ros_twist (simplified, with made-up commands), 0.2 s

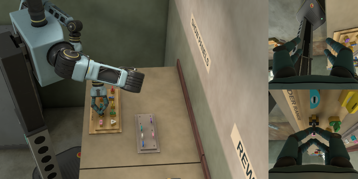R 212 -165 77, -22 -45 -86, 89 -46 1, 0, tips 19 -5 130, 19 10 130, -19 5 130, -19 -4 130. L 230 189 134, -30 -31 -90, 72 -70 0, 64, tips 18 40 131, 19 -40 131, -19 -40 131, -19 40 131. Base. Camera -209 -1192 1255, 38 62 -68, 85 -53 -1

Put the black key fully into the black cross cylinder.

right_twist: {linear: {x: 0.001, y: -0.006, z: -0.020}, angular: {x: 0.00, y: 0.00, z: 0.00}}
right_gripper: {position: 0.000}
right_thumb: {thumb_x: 0.000, thumb_y: 0.000, thumb_z: 0.000}
right_index: {index_x: 0.000, index_y: -0.006, index_z: -0.007}
right_middle: {middle_x: 0.000, middle_y: 0.000, middle_z: 0.000}
right_ring: {ring_x: 0.000, ring_y: 0.000, ring_z: 0.000}
left_twist: {linear: {x: 0.000, y: 0.000, z: 0.000}, angular: {x: 0.00, y: 0.00, z: 0.00}}
left_gripper: {position: 0.065}
left_thumb: {thumb_x: 0.000, thumb_y: 0.000, thumb_z: 0.000}
left_index: {index_x: 0.000, index_y: 0.000, index_z: 0.000}
left_middle: {middle_x: 0.000, middle_y: 0.000, middle_z: 0.000}
left_ring: {ring_x: 0.000, ring_y: 0.000, ring_z: 0.000}
cmd_vel: {linear: {x: 0.000, y: 0.000}, angular: {z: 0.00}}
